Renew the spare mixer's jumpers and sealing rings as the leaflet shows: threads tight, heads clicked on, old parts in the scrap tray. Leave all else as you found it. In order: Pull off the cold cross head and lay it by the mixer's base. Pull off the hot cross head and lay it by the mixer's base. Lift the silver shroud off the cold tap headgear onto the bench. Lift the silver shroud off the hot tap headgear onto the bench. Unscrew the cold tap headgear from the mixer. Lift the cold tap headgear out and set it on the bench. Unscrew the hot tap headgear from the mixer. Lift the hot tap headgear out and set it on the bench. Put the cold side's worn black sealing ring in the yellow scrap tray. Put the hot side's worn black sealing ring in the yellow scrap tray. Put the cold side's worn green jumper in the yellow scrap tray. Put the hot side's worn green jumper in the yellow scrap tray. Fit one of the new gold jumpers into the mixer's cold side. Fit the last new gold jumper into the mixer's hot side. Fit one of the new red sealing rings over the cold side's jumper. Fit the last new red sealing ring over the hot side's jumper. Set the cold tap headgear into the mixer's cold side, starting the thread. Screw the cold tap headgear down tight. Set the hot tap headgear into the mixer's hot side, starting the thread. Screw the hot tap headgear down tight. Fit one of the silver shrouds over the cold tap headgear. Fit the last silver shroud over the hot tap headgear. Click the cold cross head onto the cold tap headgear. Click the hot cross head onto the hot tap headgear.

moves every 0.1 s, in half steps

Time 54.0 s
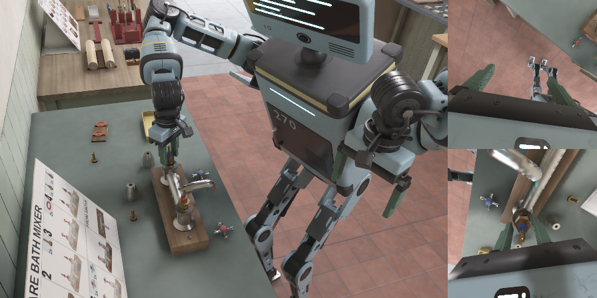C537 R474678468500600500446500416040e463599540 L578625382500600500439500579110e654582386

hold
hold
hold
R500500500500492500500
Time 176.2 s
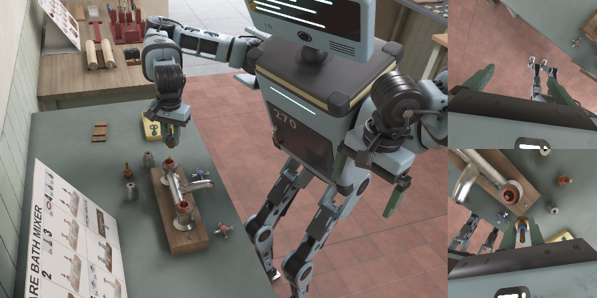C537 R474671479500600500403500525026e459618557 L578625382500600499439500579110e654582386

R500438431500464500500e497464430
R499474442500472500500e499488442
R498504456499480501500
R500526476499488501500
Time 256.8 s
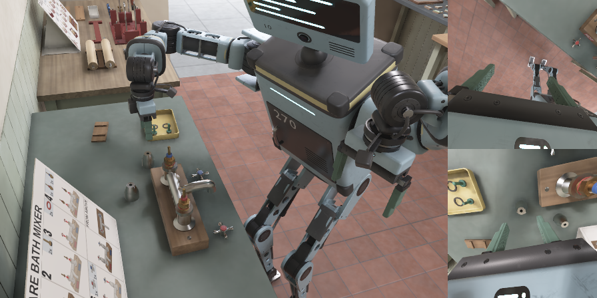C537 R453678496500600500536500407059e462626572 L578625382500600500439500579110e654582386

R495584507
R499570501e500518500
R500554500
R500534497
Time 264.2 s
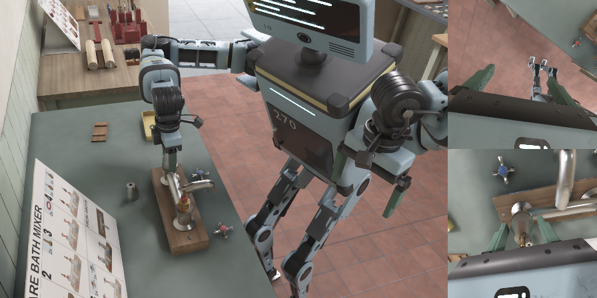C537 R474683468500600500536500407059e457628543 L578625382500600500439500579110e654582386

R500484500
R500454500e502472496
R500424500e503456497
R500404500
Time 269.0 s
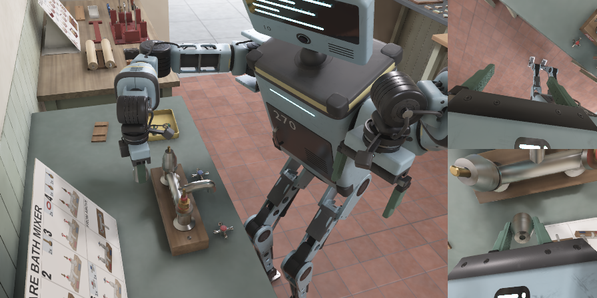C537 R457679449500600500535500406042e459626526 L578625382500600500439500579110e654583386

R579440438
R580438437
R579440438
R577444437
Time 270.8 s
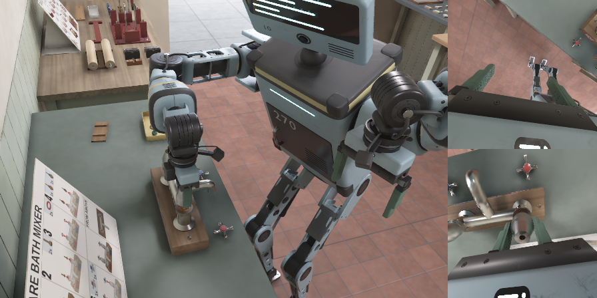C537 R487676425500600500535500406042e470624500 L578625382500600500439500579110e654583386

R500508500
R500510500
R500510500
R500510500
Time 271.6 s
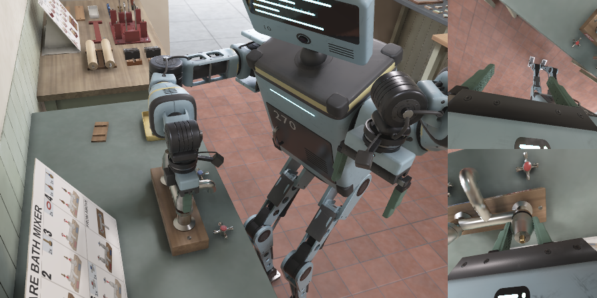C537 R487681425500600500535500406042e470626500 L578625382500600500439500579110e654583386

R500508500
R500508500
R500506500
hold
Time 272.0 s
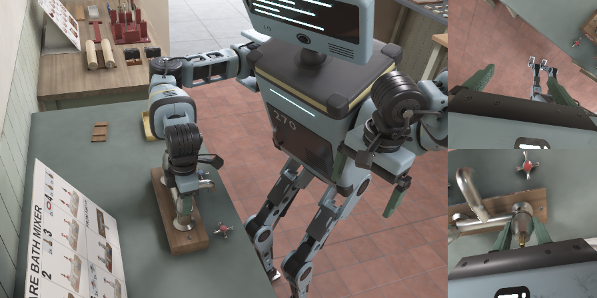C537 R487682425500600500535500406042e470627500 L578625382500600500439500579110e654583386

hold
R500502500500500500517
hold
hold
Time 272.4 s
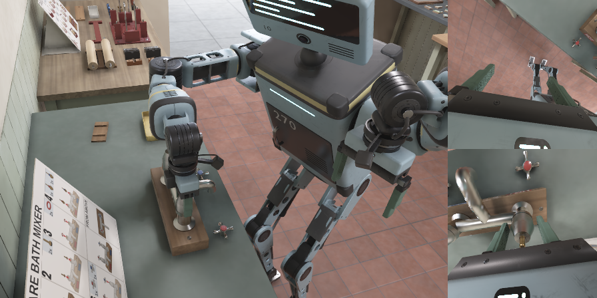C537 R487682425500600500535500406059e470627500 L578625382500600500439500579110e654583386

hold
R500482500
R500448500
R500416503500500500517
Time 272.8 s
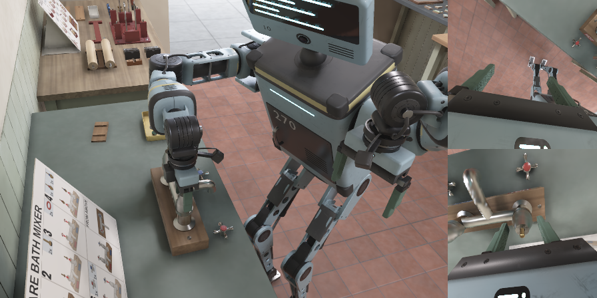C537 R487675425500600500535500406062e470625500 L578625382500600500439500579110e654583386

R501396507e505440506
R505416533
R511464570
R514512597500502500500
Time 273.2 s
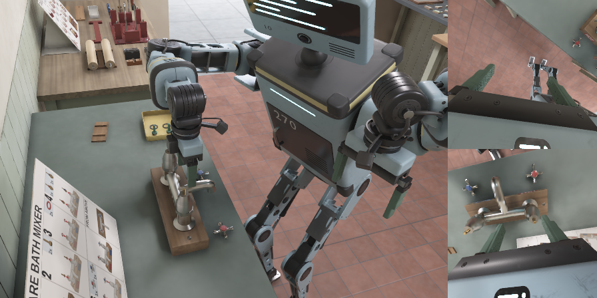C537 R489662435500600499535500406076e468616506 L578625382500600500439500579110e654582386

R514536606
R515548607501502499500
R518552607503504500500
R516552606
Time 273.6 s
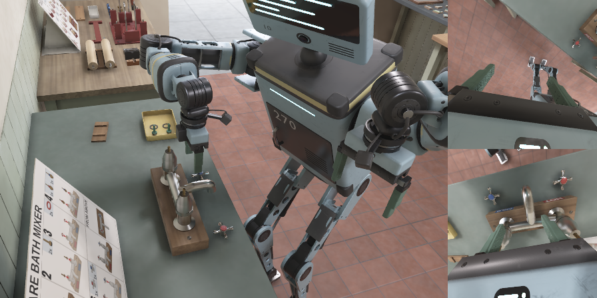C537 R493671458499600499533500406076e460620525 L578625382500600500439500579110e654583386

R516552606501502499500
R515556601501502499500
R513566590501502499500e495530576
R510574566501502499500e498532558
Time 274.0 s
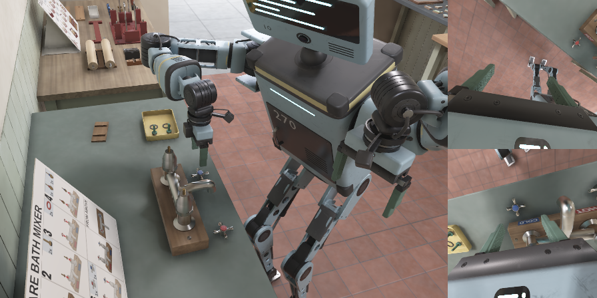C537 R496685479500600500531500405076e457627544 L578625382500600500439500579110e654583386

R506574537500502500500
R503566519
R501554507
R500536500
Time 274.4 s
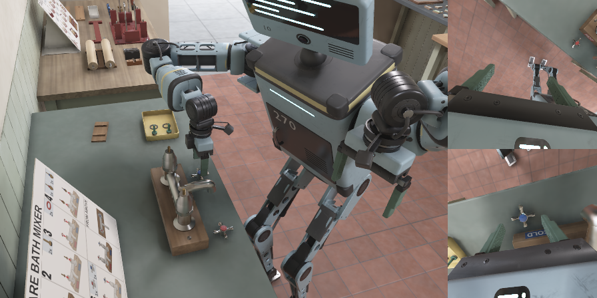C537 R497698483500600500531500405076e457635549 L578625382500600500439500579110e654583386

R500516500
hold
hold
hold
R500520497500502500500
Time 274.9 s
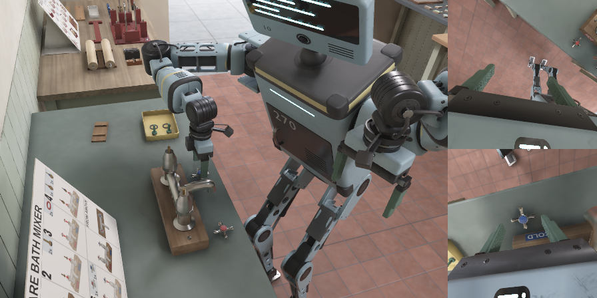C537 R497699483500600500531500405076e458636549 L578625382500600500439500579110e654583386

R502540496
R500540497
R499530499
R500516500
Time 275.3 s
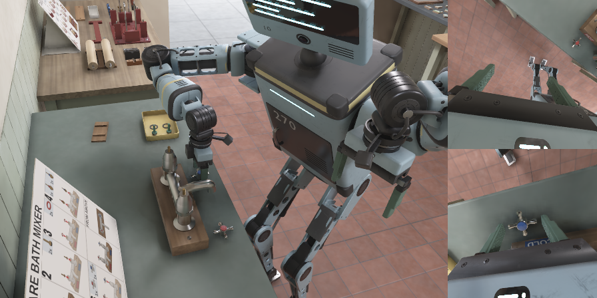C537 R497707482500600500530500405076e458641548 L578625382500600500439500579110e654583386

hold
hold
R500500500500500500460
R500500500500500500460
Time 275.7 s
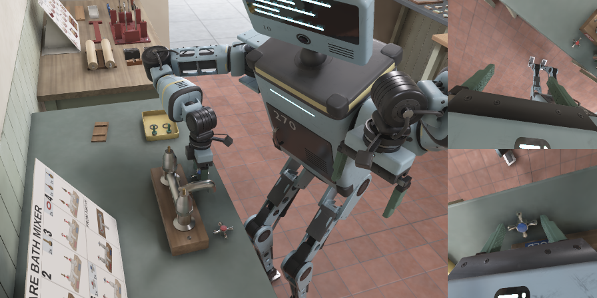C537 R497708482500600500530500405066e458641548 L578625382500600500439500579110e654583386

R500500500500500500460
R501500499500500500490
R500500500500500500490
R500500500500500500490
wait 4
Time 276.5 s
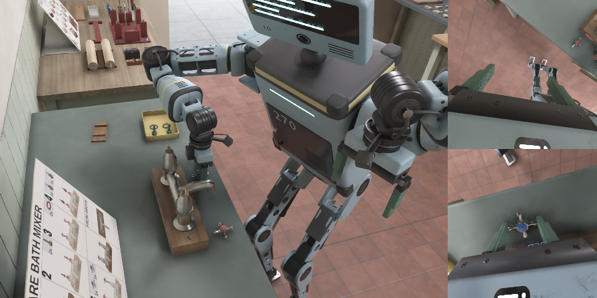C537 R497708482500600500530500405058e458641548 L578625382500600500439500579110e654583386

R500476500e499480499
R500446500
R500418500
R500400500
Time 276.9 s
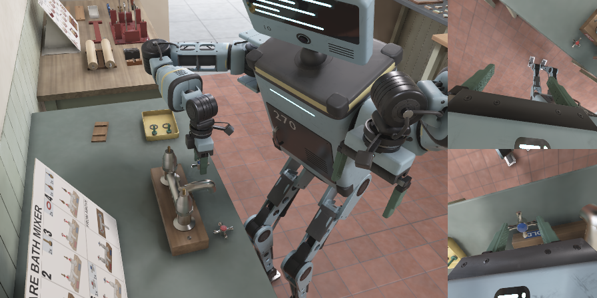C537 R497694482500600499530500405058e457635548 L578625382500600500439500579110e654583386

R490388495e501436499
R479388489
R460398474
R441410461
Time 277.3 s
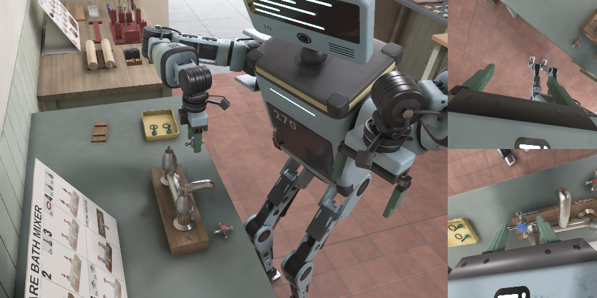C537 R490671478500600500530500405058e458622548 L578625382500600500439500579110e654582386

R433422455
R433434455
R441464461
R452492470
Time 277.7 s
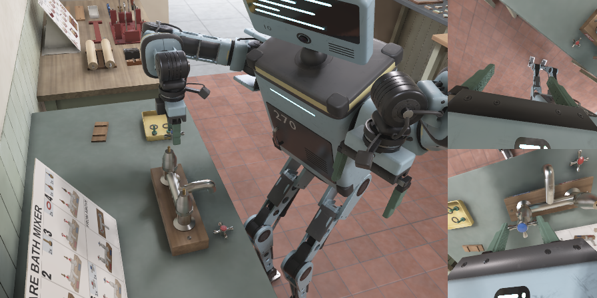C537 R476659469500600500530500405058e458617543 L578625382500600500439500579110e654582386

R473518484e499506493
R490528495e500504497
R499520499
hold
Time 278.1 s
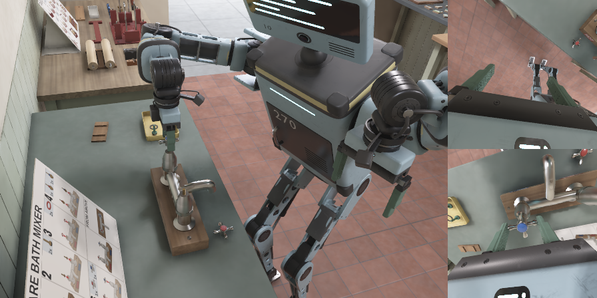C537 R474664467500600500530500405058e458618542 L578625382500600500439500579110e654582386

hold
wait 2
R500502500
R500504500
R500506500
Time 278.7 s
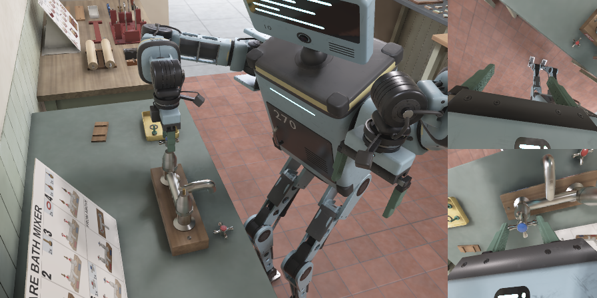C537 R474664467500600500530500405058e458619542 L578625382500600500439500579110e654582386

R500508500
R500508500
R500508500
hold
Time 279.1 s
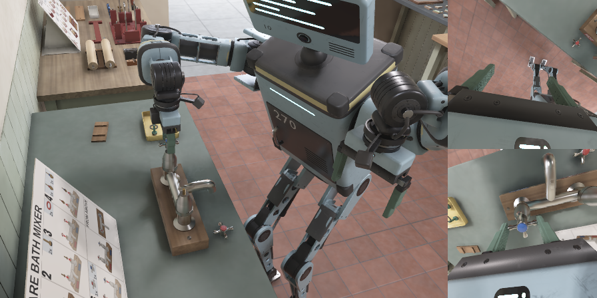C537 R474666467500600500530500405058e458619542 L578625382500600500439500579110e654582386

hold
hold
R500506500
R500510500
R500514500
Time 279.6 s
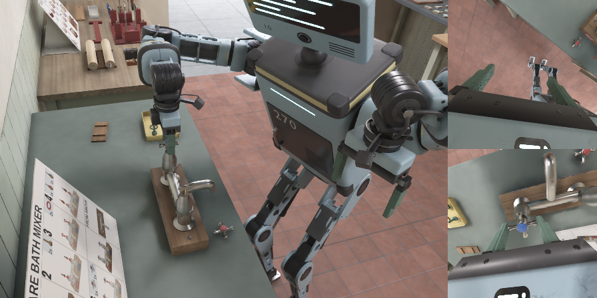C537 R474667467499600500530500405058e458620542 L578625382500600500439500579110e654582386

R500518500
R500518500
R500520500
R500520500
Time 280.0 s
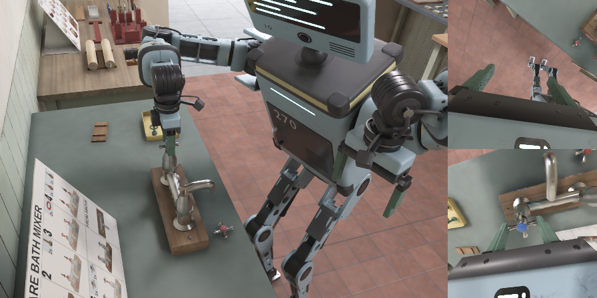C537 R474668467499600499530500405058e458620543 L578625382500600500439500579110e654582386

hold
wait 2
R500504500
R500496500
hold
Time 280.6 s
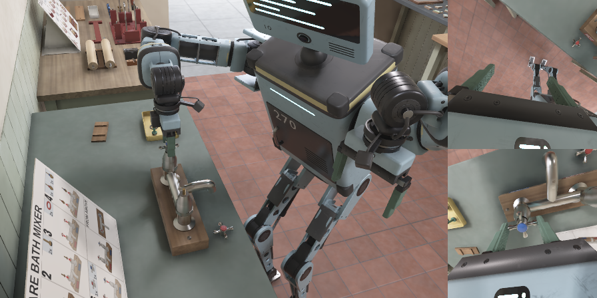C537 R474668467500600500530500405058e458621542 L578625382500600500439500579110e654582386

hold
hold
hold
R500500500
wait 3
R500500500500500500518
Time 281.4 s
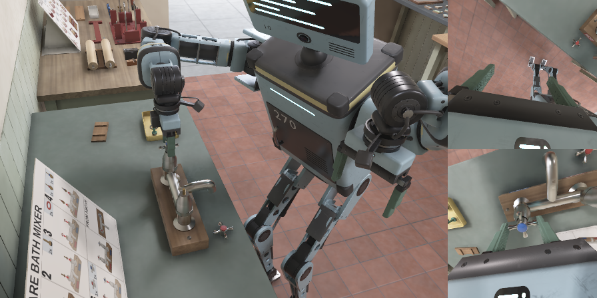C537 R474668467500600500530500405058e458621542 L578625382500600500439500579110e654582386

hold
hold
hold
R500498500
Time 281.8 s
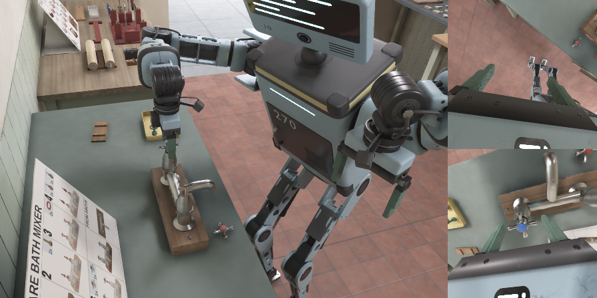C537 R474668467500600500530500405076e458621542 L578625382500600500439500579110e654582386

R501468499500494500500
R506432498500488500500
R522434480500464500500
R544460456501436499500
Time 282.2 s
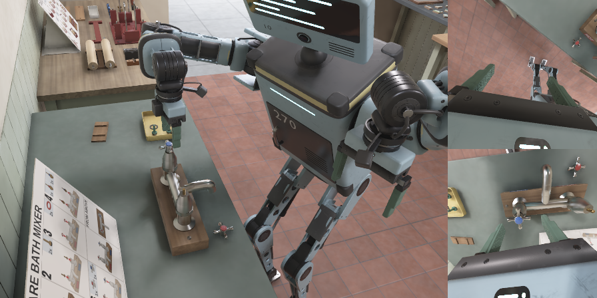C537 R477657464500600500548500413076e459616540 L578625382500600500439500579110e654582386

R553492445501424499500
R551518446500422500500
R547528450500420500500e511510440
R544528453500420500500
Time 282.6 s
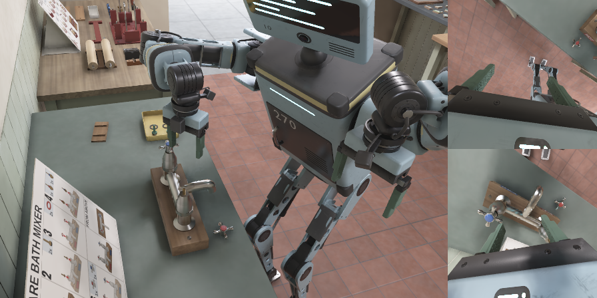C537 R488660453500600501590500456076e461617525 L578625382500600500439500579110e654582386

R544526456499422499500
R542524457499422499500
R539524457499422501500
R541524458499422501500
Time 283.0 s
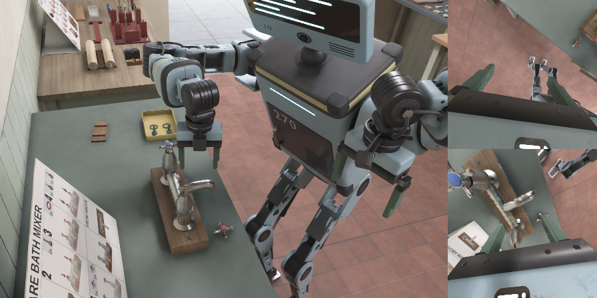C537 R497665443500600500599500514076e464621513 L578625382500600500439500579110e654582386

R541524458500420500500
R539522460499420499500
R539524460499422499500
R539526460500422500500
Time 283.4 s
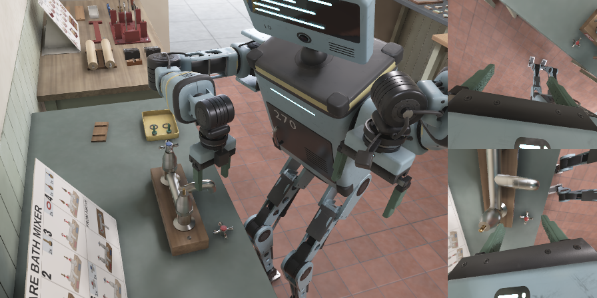C537 R506671434500600500573500568076e469624502 L578625382500600500439500579110e654582386

R538532458500420500500e525512459
R536540462499422499500
R529554469499422499500
R521566479499422501500
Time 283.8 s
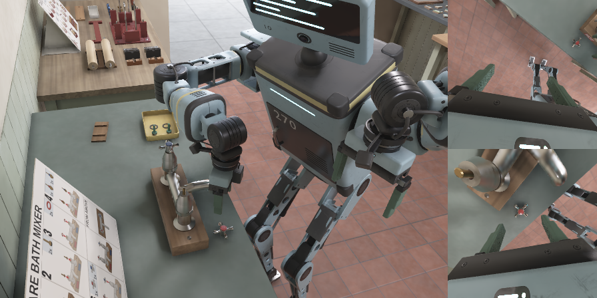C537 R513681427500600501522499598076e474629494 L578625382500600500439500579110e654582386

R512574487499426501500
R505578493500430500500
R501568499499446499500
R500552500499464499500
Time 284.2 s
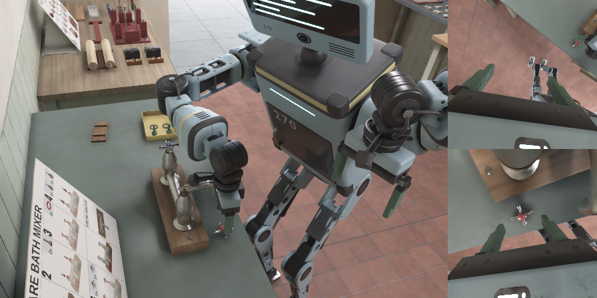C537 R515697425500600500475500597076e476637492 L578625382500600500439500579110e654582386

R500532500500480500500
hold
hold
hold
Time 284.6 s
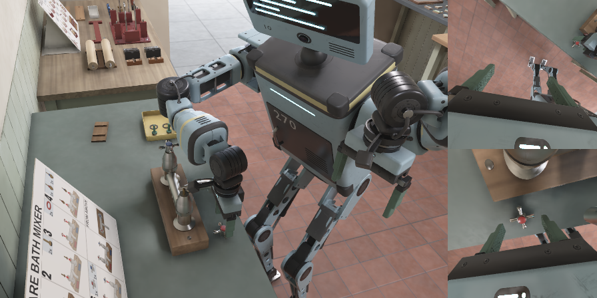C537 R515699425500600500470500595076e476639492 L578625382500600500439500579110e654582386

R499520499500498500500
R499540499
R501542499500498500500
R501528499
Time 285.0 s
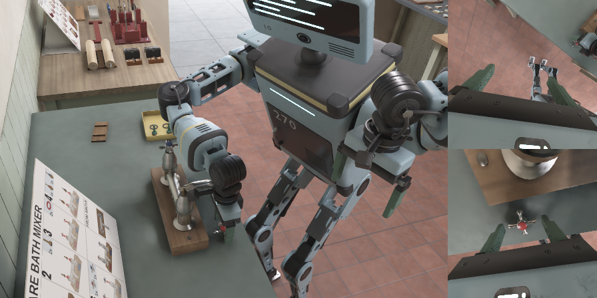C537 R515707425500600500468500595076e477643492 L578625382500600500439500579110e654582386

R500516500
hold
hold
R500498500500500500460
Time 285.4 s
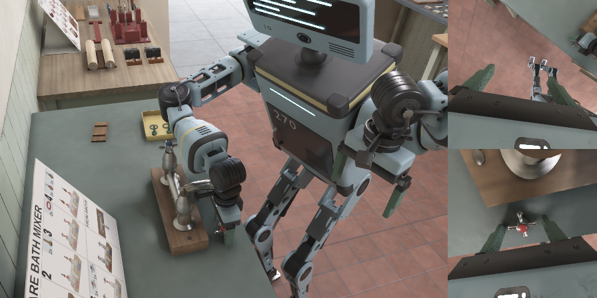C537 R515708425500600500468500595076e477644492 L578625382500600500439500579110e654582386

R500498500500500500460
R500500500500500500460
R500500500500500500460
R500500500500500500490
R500500500500500500490
R500500500500500500490
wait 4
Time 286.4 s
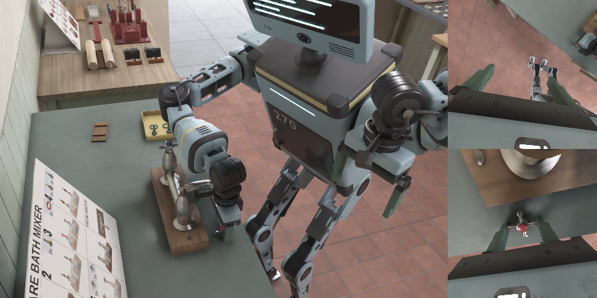C537 R515708425500600500468500595058e477644492 L578625382500600500439500579110e654582386

R500476500
R500448500
R500418500
R499398501
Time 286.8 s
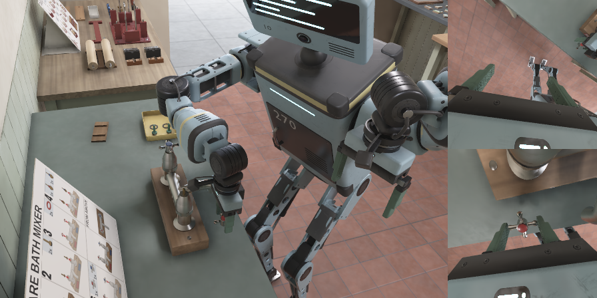C537 R515694425500600500468500595058e476638492 L578625382500600500439500579110e654582386

R490386501500502500500
R477388501
R452398500
R429412499
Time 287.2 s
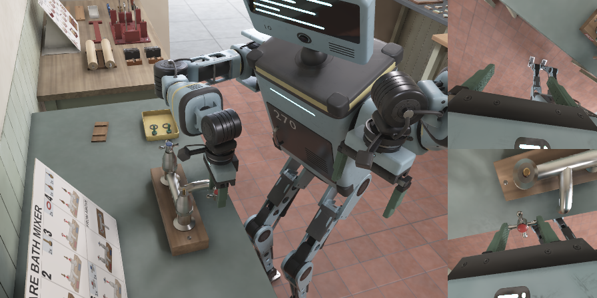C537 R507671425500600500469500595058e475626494 L578625382500600500439500579110e654582386

R418422498
R419434499500502500500
R429462499
R443492499
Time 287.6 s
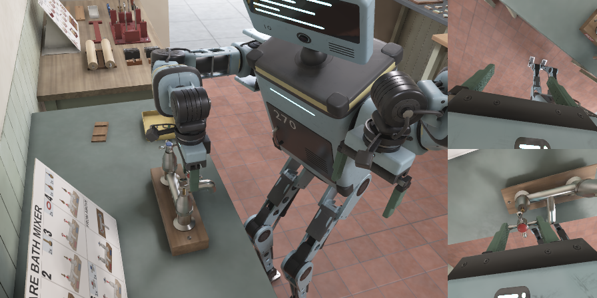C537 R490660425500600500470500595058e472619498 L578625382500600500439500579110e654582386

R467516499
R489528499
R499522499
hold
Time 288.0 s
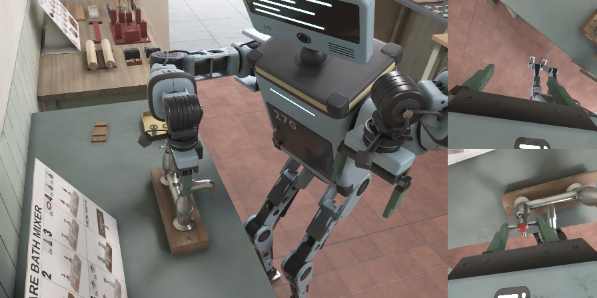C537 R487664425500600500470500595058e471621499 L578625382500600500439500579110e654582386

hold
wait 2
R500502500
R500506500
R500508500
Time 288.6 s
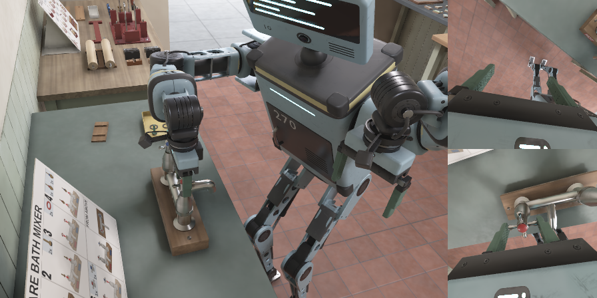C537 R487665425500600500470500595058e471622499 L578625382500600500439500579110e654582386

R500506500
R500506500
R500506500
hold
hold
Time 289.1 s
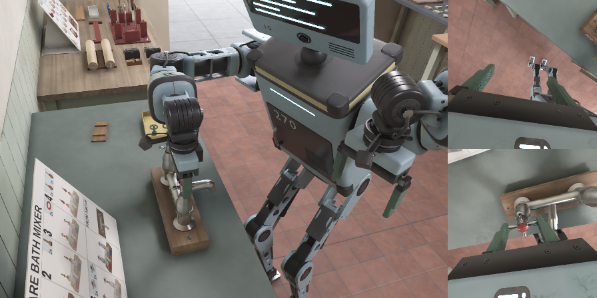C537 R487666424500600500470500595058e471622499 L578625382500600500439500579110e654582386

R500506500
R500510500
R500514500
R500518500
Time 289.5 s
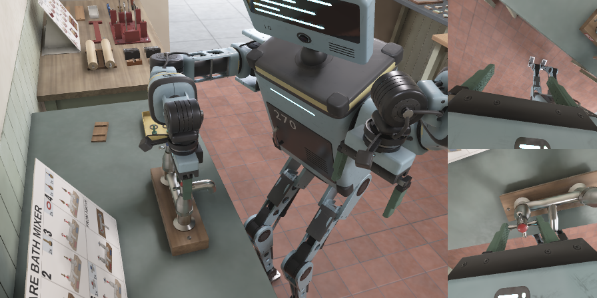C537 R487667425500600500470500595058e471623499 L578625382500600500439500579110e654582386

R500518500
R500520500
R500520500
hold
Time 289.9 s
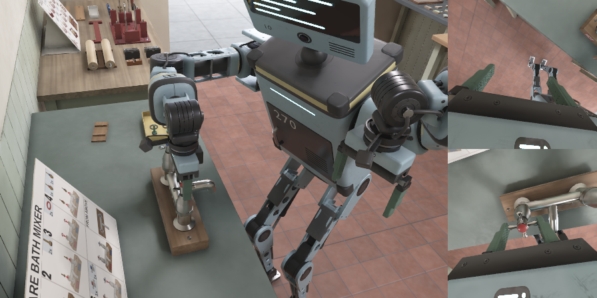C537 R487668425500600500470500595058e471623499 L578625382500600500439500579110e654582386

hold
hold
R500504500
R500496500
hold
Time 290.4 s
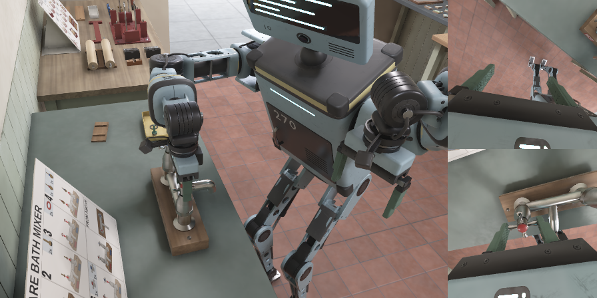C537 R487668425500600500470500595058e471624499 L578625382500600500439500579110e654582386

hold
hold
R500496500500500500518
hold
hold
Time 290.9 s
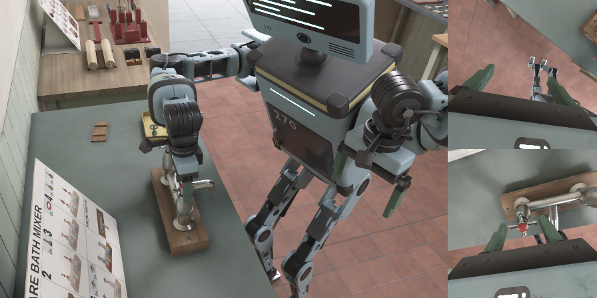C537 R487668424500600500470500595074e471623499 L578625382500600500439500579110e654582386

hold
R499482501500500500534
R499450501
R492428518
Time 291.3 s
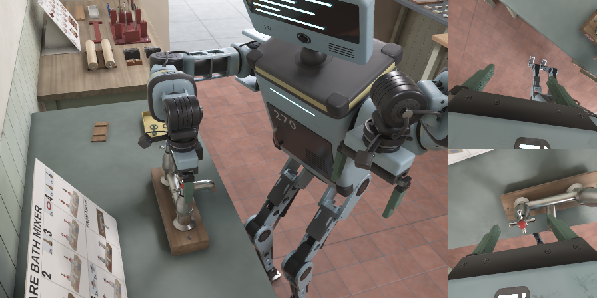C537 R487662425500600500470500595105e471621499 L578625382500600500439500579110e654582386

R480424547e483444547
R466438570e473442569
R460460578500500500500e470464578
R463476573e476472575 Le500500500
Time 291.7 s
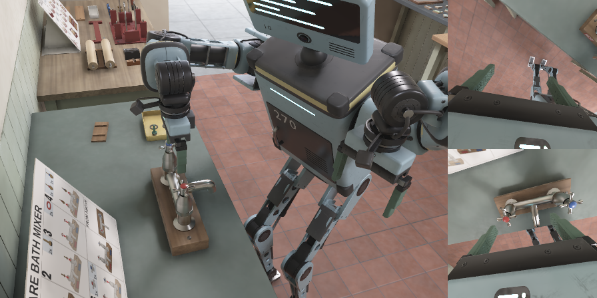C537 R481649438500600499470501595110e466610512 L578625382500600500439500579110e654582386

R469484562e484474563
R481488541
R490496519
hold
